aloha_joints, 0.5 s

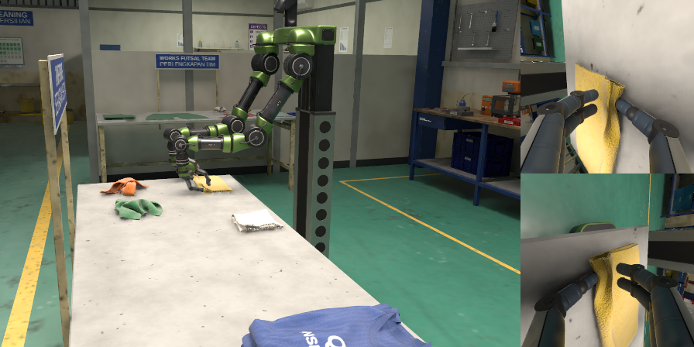R joints -12 26 66 0 -96 -167, 505 -108 829, -70 0 -71, -71 2 70, 26, tips 0 -22 145, 12 21 146, -12 21 146. L joints -10 26 66 1 -96 -170, 507 127 828, -70 1 -71, 71 -1 -70, 25, tips 0 21 145, 12 -21 146, -12 -21 147. Torso joints 646. Base. Camera 1016 2356 1441, -32 -92 -23, -94 33 1
[-0.176, 0.449, 1.149, 0.013, -1.678, -2.973, 0.20, 0.000, 0.021, 0.145, 0.012, -0.021, 0.146, -0.012, -0.021, 0.147, -0.211, 0.452, 1.146, 0.006, -1.679, -2.912, 0.20, 0.000, -0.022, 0.145, 0.012, 0.021, 0.146, -0.012, 0.021, 0.146, 0.646, 0.000, 0.000, 0.000]

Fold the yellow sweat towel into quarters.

[-0.178, 0.439, 1.174, 0.014, -1.694, -2.971, 0.21, 0.000, 0.022, 0.146, 0.012, -0.021, 0.146, -0.012, -0.021, 0.147, -0.213, 0.443, 1.170, 0.007, -1.695, -2.910, 0.21, 0.000, -0.023, 0.145, 0.012, 0.021, 0.147, -0.012, 0.021, 0.146, 0.646, 0.000, 0.000, 0.000]
